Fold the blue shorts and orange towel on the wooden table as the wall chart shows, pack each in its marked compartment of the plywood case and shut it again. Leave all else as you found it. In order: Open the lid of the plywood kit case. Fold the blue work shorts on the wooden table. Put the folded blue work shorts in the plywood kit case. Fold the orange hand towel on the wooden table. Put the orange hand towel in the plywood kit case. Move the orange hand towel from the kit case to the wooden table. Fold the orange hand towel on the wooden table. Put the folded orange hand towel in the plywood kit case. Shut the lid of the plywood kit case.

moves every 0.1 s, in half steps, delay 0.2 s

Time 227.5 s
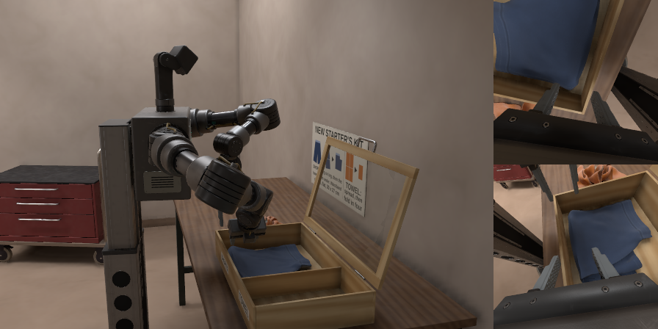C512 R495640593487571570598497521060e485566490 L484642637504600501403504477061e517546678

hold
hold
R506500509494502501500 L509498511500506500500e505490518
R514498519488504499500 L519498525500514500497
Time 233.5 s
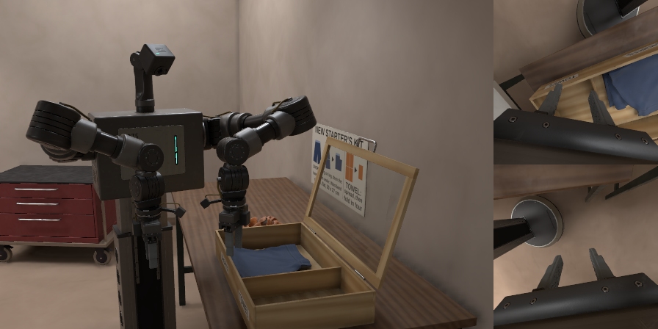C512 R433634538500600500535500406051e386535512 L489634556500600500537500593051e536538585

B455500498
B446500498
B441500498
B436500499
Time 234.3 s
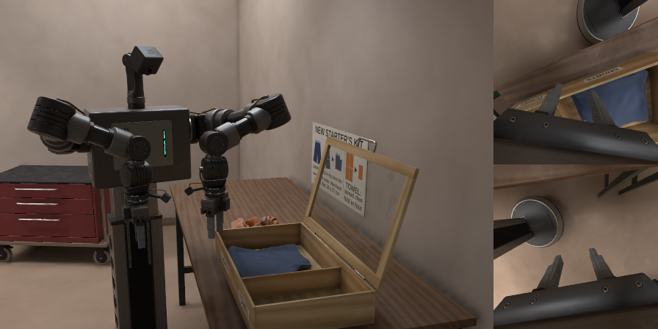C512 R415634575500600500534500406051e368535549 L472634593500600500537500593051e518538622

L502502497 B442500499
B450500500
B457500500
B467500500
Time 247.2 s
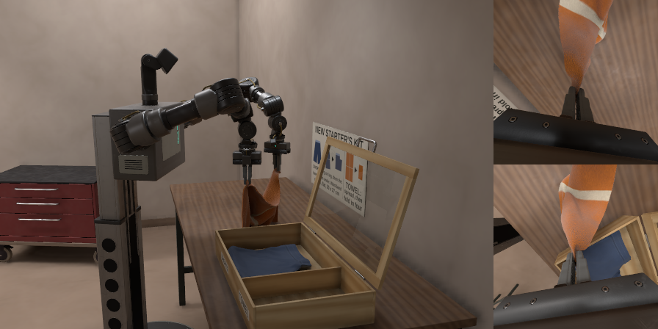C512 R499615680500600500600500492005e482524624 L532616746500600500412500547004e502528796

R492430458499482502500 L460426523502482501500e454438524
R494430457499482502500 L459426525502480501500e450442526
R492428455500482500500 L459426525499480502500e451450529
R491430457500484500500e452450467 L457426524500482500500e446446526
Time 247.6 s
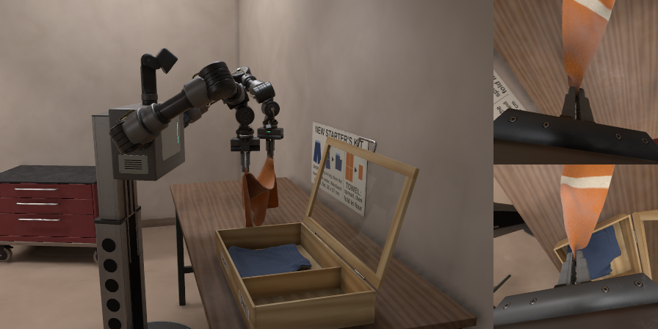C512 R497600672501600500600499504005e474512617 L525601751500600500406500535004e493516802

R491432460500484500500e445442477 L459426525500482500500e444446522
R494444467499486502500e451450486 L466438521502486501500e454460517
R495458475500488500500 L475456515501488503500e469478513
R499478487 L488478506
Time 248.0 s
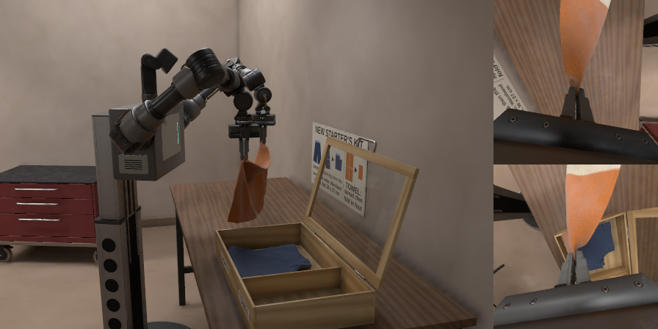C512 R496586663500600500599500515005e465502610 L516586756501600500403501523005e482505808

hold
R503500499499500502500 L503500499500500500500
hold
hold
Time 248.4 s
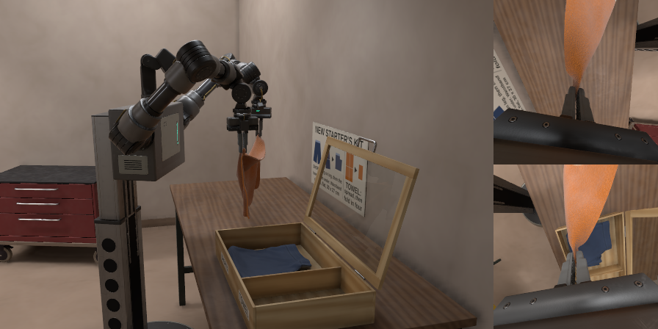C512 R495580660500600500598500520005e460498608 L513581758499600500402499518005e478502809

hold
hold
L500500500
hold
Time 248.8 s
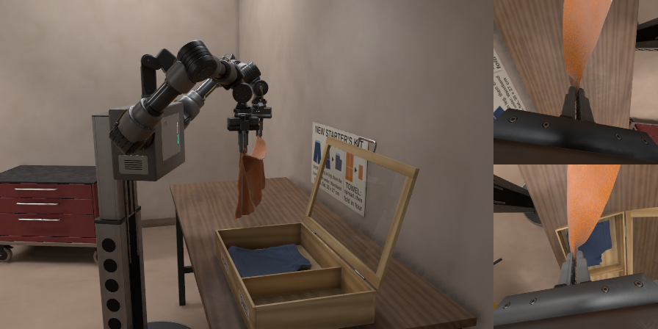C512 R495580660500600500598500520005e460498609 L513581758500600500402500518005e478502809

hold
hold
hold
hold
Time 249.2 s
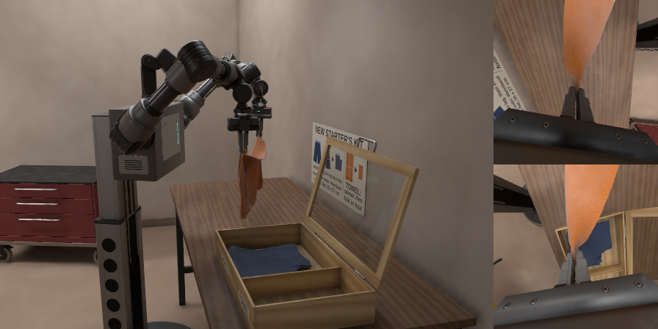C512 R495581660500600500598500520005e460498609 L513581758500600500402500518005e478502809

hold
hold
hold
hold
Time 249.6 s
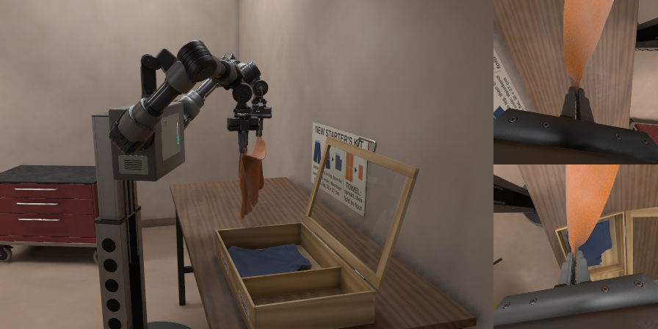C512 R495580660500600500598500520005e460498609 L513581758500600500402500518005e478502809

hold
hold
hold
hold
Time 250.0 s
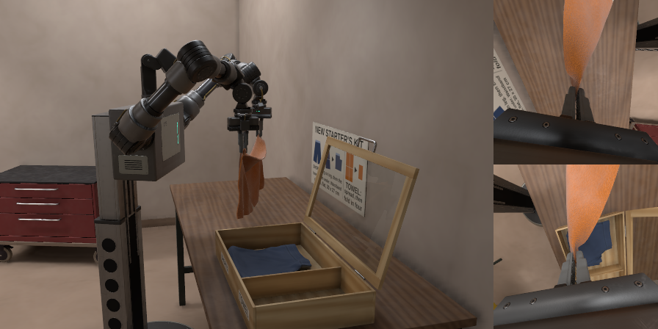C512 R495580660500600500598500520005e460498609 L513581758500600500402500518005e478502809

hold
hold
hold
hold
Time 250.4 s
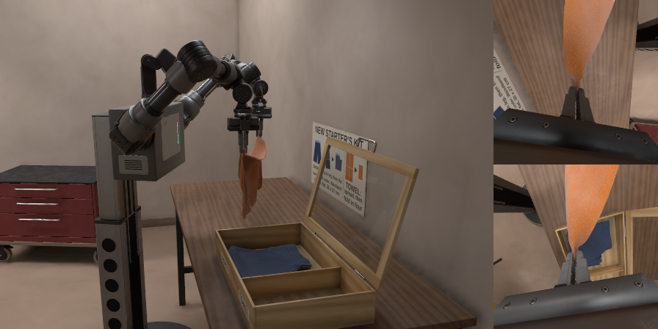C512 R495580660500600500598500520005e460498609 L513581758500600500402500518005e478502809

hold
hold
hold
hold
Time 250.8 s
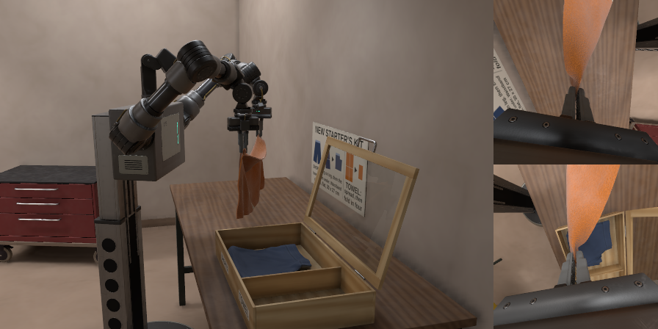C512 R495580660500600500598500520005e460498609 L513581758500600500402500518005e478502809

hold
hold
hold
hold
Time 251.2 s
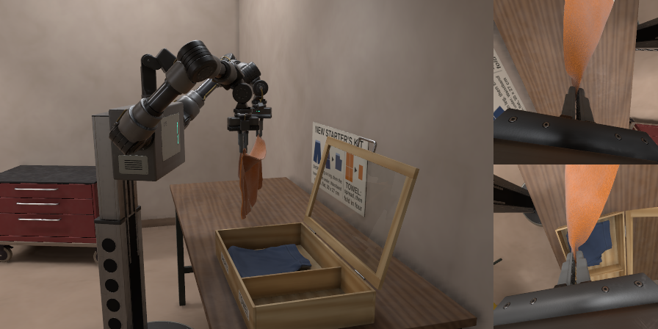C512 R495580660500600500598500520005e460498609 L513581758500600500402500518005e478502809

hold
hold
hold
hold
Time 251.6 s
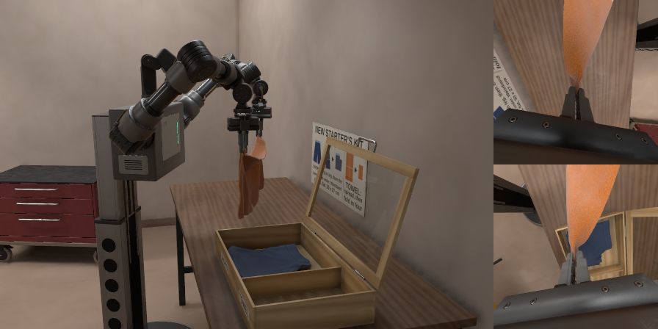C512 R495580660500600500598500520005e460498609 L513581758500600500402500518005e478502809

hold
hold
hold
hold
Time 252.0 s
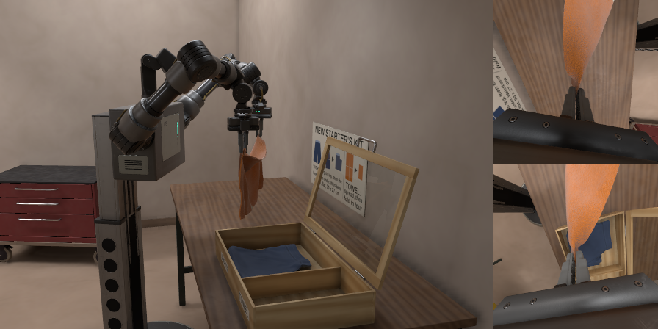C512 R495580660500600500598500520005e460498609 L513581758500600500402500518005e478502809

hold
hold
hold
hold
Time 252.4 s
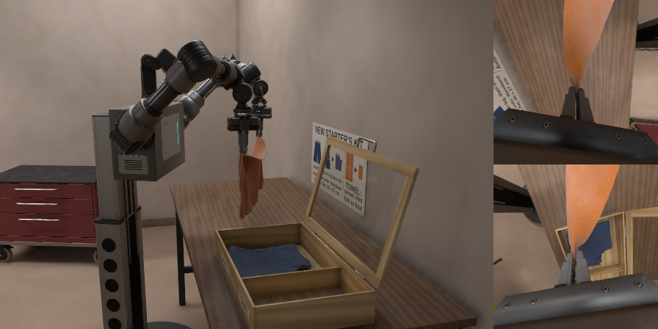C512 R495580660500600500598500520005e460498609 L513581758500600500402500518005e478502809

hold
hold
hold
hold
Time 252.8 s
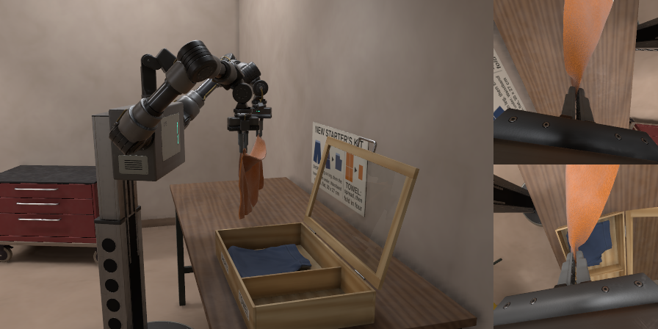C512 R495580660500600500598500520005e460498609 L513581758500600500402500518005e478502809

hold
hold
hold
hold
hold
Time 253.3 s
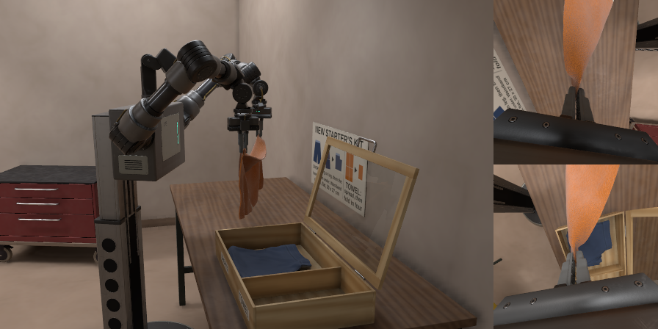C512 R495580660500600500598500520005e460498609 L513581758500600500402500518005e478502809

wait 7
B500500501
B497500510
B491500525
B485499542
R493496507 L493498507 B481499556
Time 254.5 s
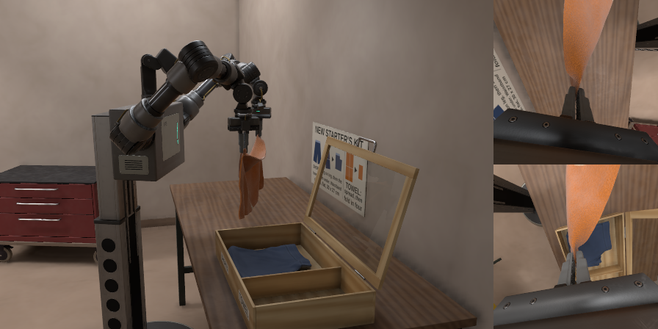C512 R496581661500600500598500522005e461498609 L512581760500600500401500516005e476502810

L490498510498498499500 B478499565
R497498505 L494498505 B476499569
R500500500500498500500 B476498569
B478499565
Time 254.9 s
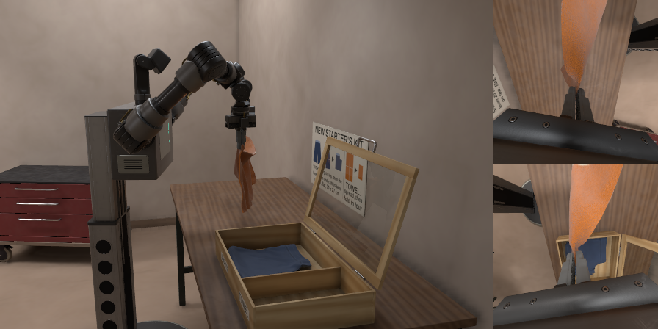C512 R492580682500600500592500538005e467498622 L491581782500600499400500499005e452502823

B481499554
B485499542
B490500527
R505502496 L505500496502500501500
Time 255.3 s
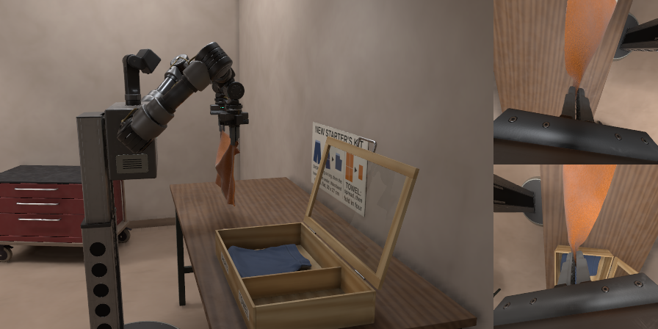C512 R485580702500600499584500555005e471498639 L466580799500600499402500481005e418502834

R505502493 L508500496
hold
hold
hold
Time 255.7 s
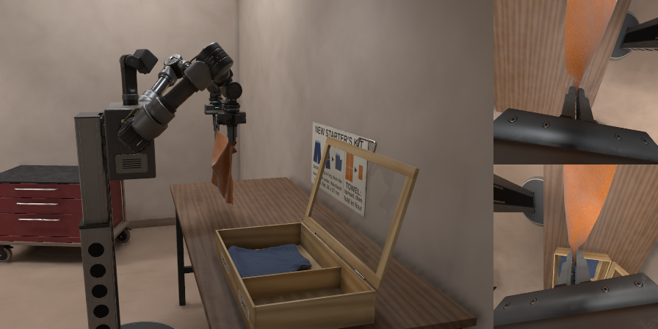C512 R485581704500600500582500557005e472498643 L463581802500600500402500478005e410502835

hold
hold
L501500498
hold
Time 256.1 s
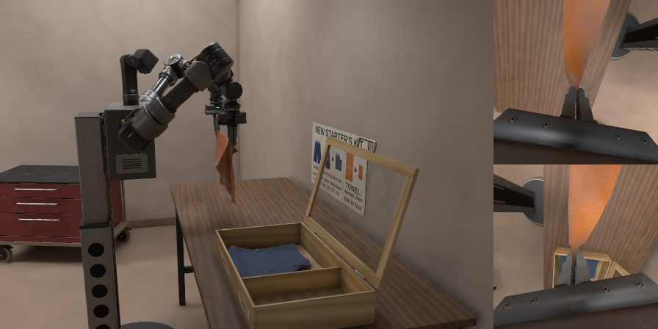C512 R484580704500600500582500557005e472498643 L462580802500600500402500478005e410502835

hold
hold
hold
R491506492499500502500 L489506495499500502500
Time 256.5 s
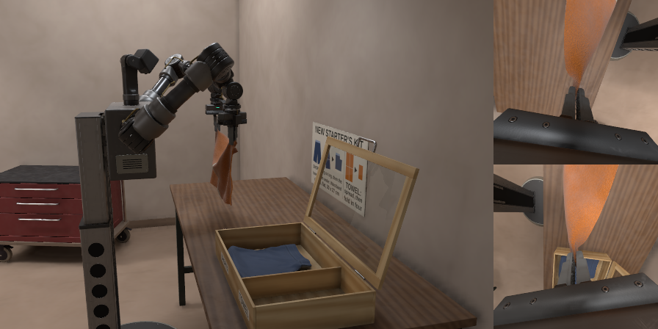C512 R484581704500600500582500557005e472498643 L463581801500600500402500478005e410502835

R484514481499500504500 L481514489499500504500
R471524468499498509500 L466524482499498509500
R462530459498498511500 L457530478498498511500
R457534456496500512500 L449534475496498512500
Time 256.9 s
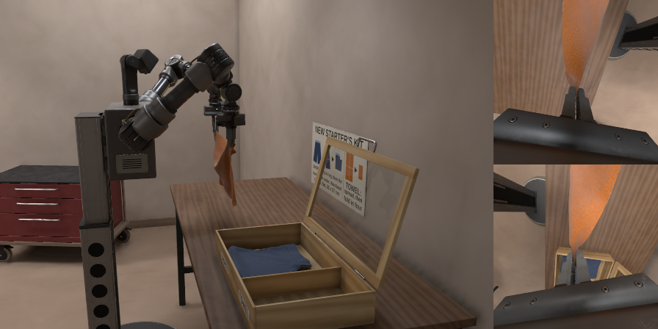C512 R482582702498600499582502557005e472499642 L460583800498600500402498478005e410503835

R457534456498500513500 L449534475496500512500
R457534456498498513500 L449534475496500512500
R457534456498498513500 L451534476496500512500e505510506
R459534457496500512500 L452534474496498512500
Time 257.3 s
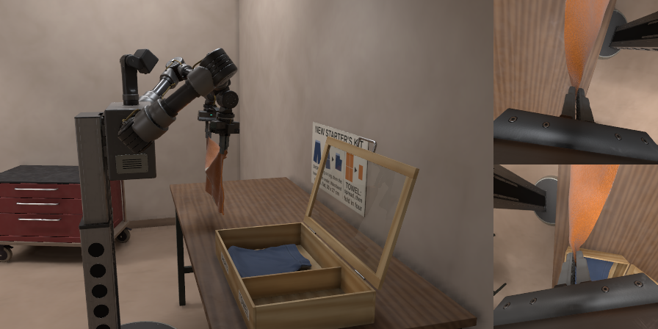C512 R473590692489599498581510558005e476504632 L449590795489599498403489478005e412506838

R461534458496500512500 L453532477496498512500
R466528464498500511500 L460526480498498511500
R475520473 L470520487497500508500
R486510485499500504500 L484510491
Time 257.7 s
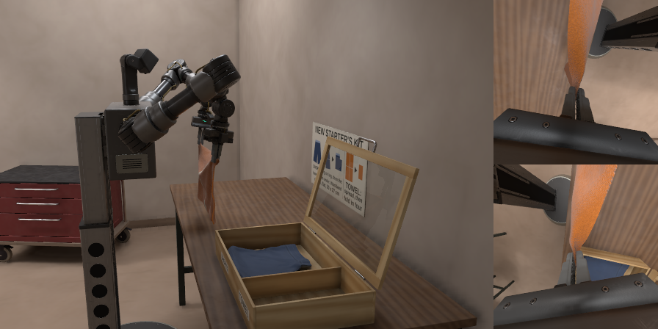C512 R466596685483598496580517558005e478508627 L441596790483598496404482477005e413508839

hold
hold
hold
hold
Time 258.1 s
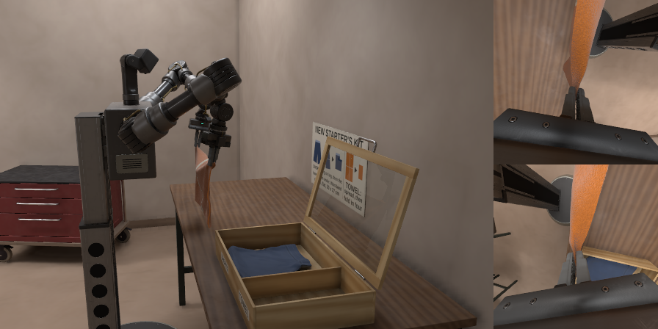C512 R463598682480598496580519558005e479510624 L438598789480598495405480477005e414510839

hold
hold
hold
hold
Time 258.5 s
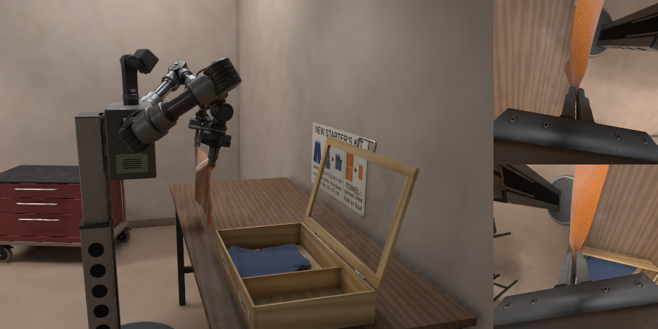C512 R464598682480598496580519558005e479510624 L438598789480598495405480477005e414510839

hold
hold
hold
hold
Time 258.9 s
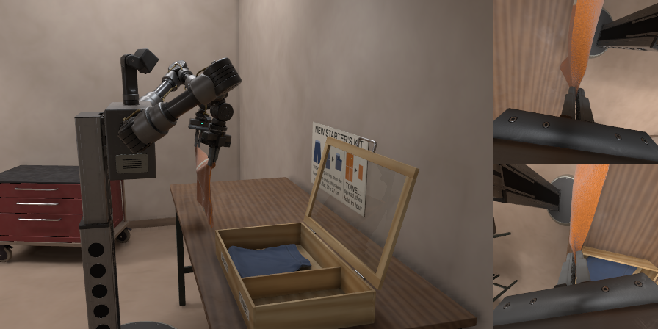C512 R464598682480598496580519558005e479510624 L438598789480598495405480477005e414510839

hold
hold
hold
hold
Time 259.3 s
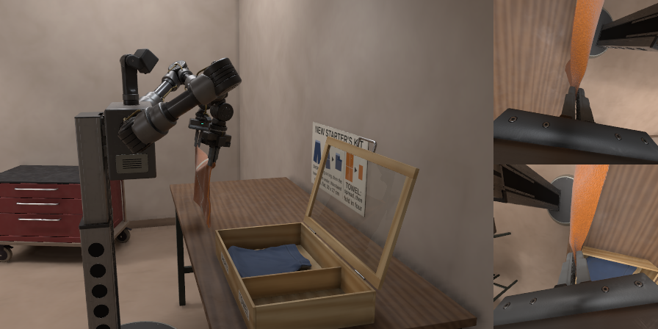C512 R464598682480598496580519558005e479510624 L438598789480598495405480477005e414510839

hold
hold
hold
hold
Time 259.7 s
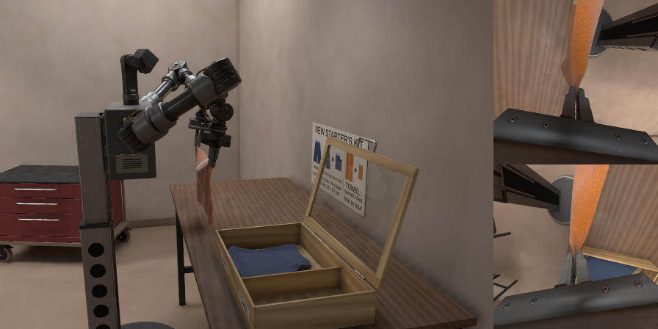C512 R464598682480598496580519558005e479510624 L438598789480598495405480477005e414510839

hold
hold
hold
hold
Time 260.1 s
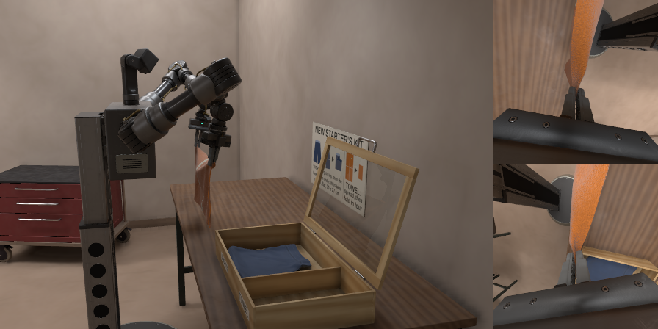C512 R464598682480598496580519558005e479510624 L438598789480598495405480477005e414510839

hold
hold
hold
hold
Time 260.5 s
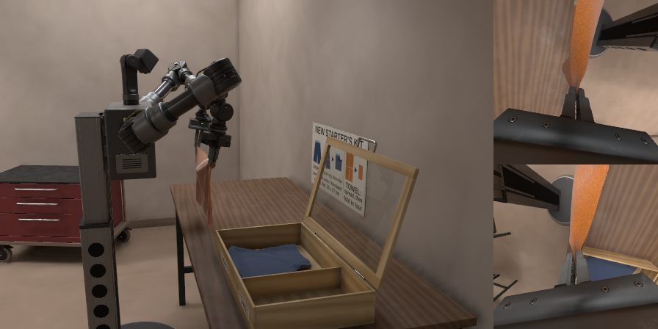C512 R464598682480598496580519558005e479510624 L438598789480598495405480477005e414510839

hold
hold
hold
R503514499 L502514501
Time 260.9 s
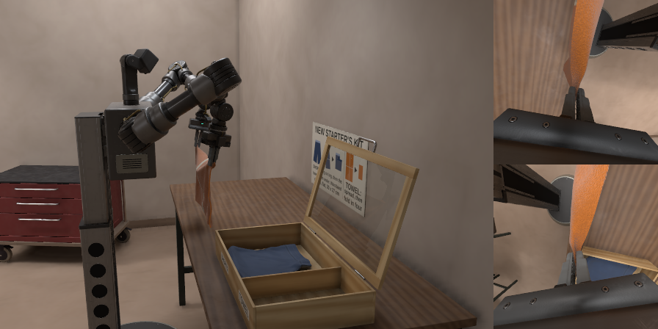C512 R464598682480598496580519558005e479510624 L438598789480598495405480477005e414510839

R504530501498500499500e509512511 L504530501
R511548502499500497500e516522516 L511550502501500498500
R518558503501500496500 L518560505502500497500
R527564504502500494500 L524564507502500494500
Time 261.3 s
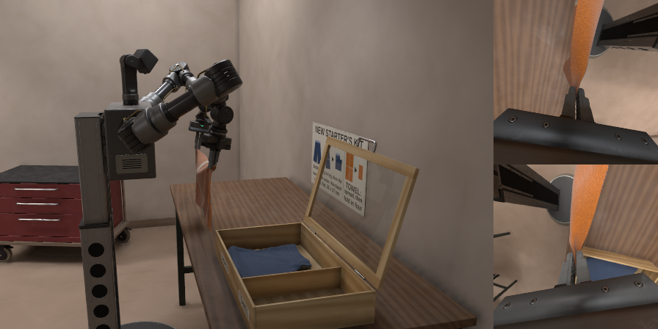C512 R464602682481598495580519557005e480512625 L438602789481598495405480477005e415512840

R533560506503500492500 L532560507501500491500
R540554508502500489500 L541552511502500489500e527528499
R549548510502500487500 L547548513504500488500e527524497
R555544511503498485500 L556544514503500485500e525524495
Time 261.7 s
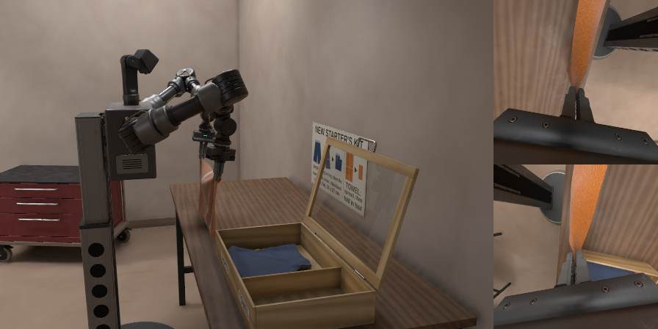C512 R471615684486599497581514557005e486521629 L445616791485599496404485477005e423520840

R561542513504500483500 L560542515504500483500
R563542514504500483500 L563540514504500483500
R561540513503500485500 L563540514504500483500
R561542513503500485500 L560542515503500485500
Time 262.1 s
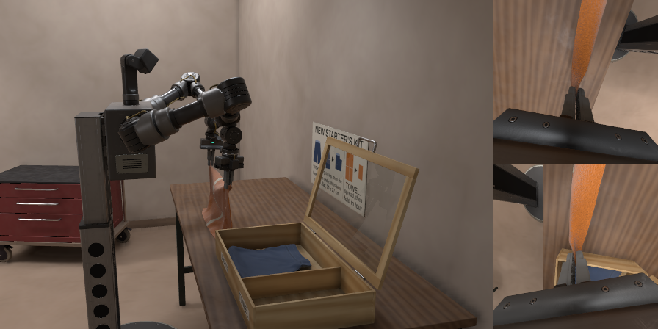C512 R481623686494600499581506558005e488526631 L455623794494600499403494477005e427524839

R559544514505500486500 L557544515503500485500e520552506
R559546514505500486500 L557546515503500485500
R559546514503500485500 L559546514503498485500
R557546513503500485500e510530514 L557546513503498485500
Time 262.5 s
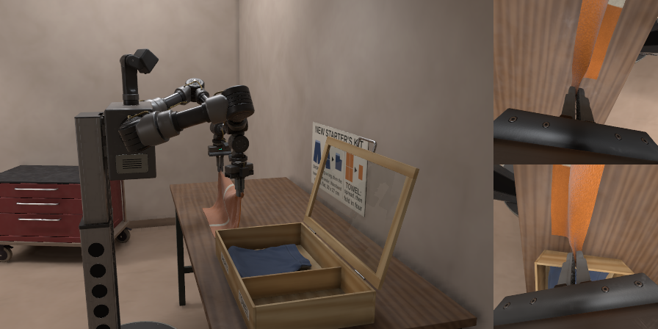C512 R493632689503600501581497558005e491533634 L467632796503600501403503477005e432532839

R557546513504500483500e509530516 L557546513503500485500
R557546513506500485500 L556546514503500485500
R557546513505500486500 L556546514503500485500
R557546513503500485500 L557546513503500485500
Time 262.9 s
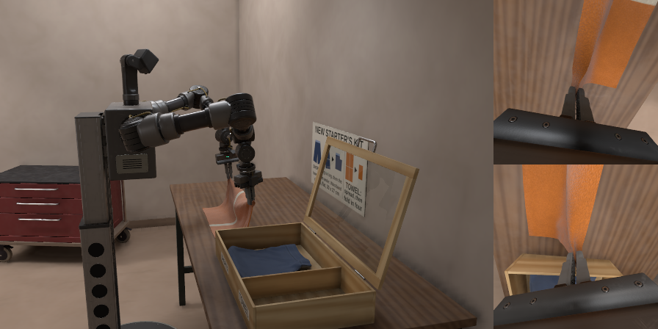C512 R505642691513599503581488558005e493539637 L479642799512599503404513477005e436541838

R557546513503500485500 L558546511503500485500e515556496
R556548514503500485500 L559546514503500485500
R557546513505500486500 L556548514503500485500
R556546514505500486500 L556546514503500485500
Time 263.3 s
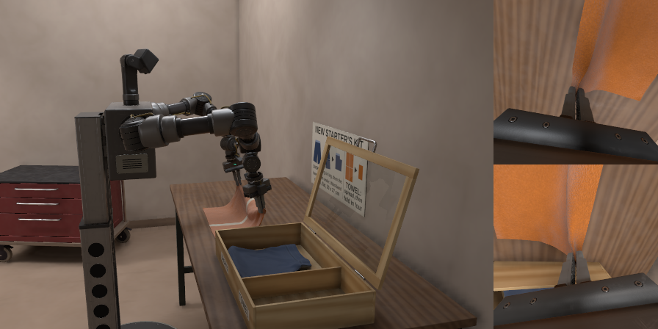C512 R516651694522597505579479557005e495547640 L490651802521598505405522477004e440550837

R557546513505500486500 L555546511505500486500
R556546514505500486500e503554509 L557544513505500486500
R557546513503500485500e501560506 L557546513503500485500
R556548514505500486500 L557546513503500485500
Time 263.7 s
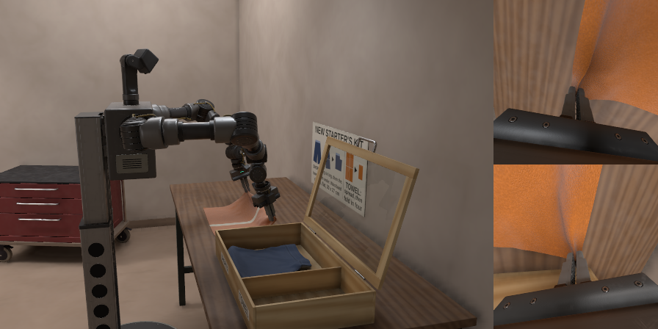C512 R527661697530595507577471557005e496556643 L501661805530595507407531478004e443559835

R554544513505500486500 L555544511503500485500
R545536512504500488500 L545538509502500487500
R533526508502500489500 L534526507501500491500
R517514504 L517512504
